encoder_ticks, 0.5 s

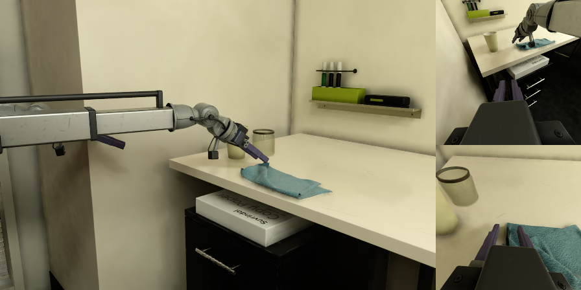R joints 13 176 176 3 -38 -4, 969 -372 780, 78 -14 -61, -18 -98 0, 40. L joints -27 16 16 -1 -24 1, 629 -124 828, 82 -41 -41, -45 -89 0, 13. Torso joints 436. Camera 149 -1140 1068, 63 74 -22, 76 -65 0
2194,176,176,2083,1621,2006,40,1740,16,16,2037,1774,2057,13,436

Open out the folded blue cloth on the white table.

2300,177,177,2472,1598,1539,40,1740,16,16,2037,1774,2057,13,436
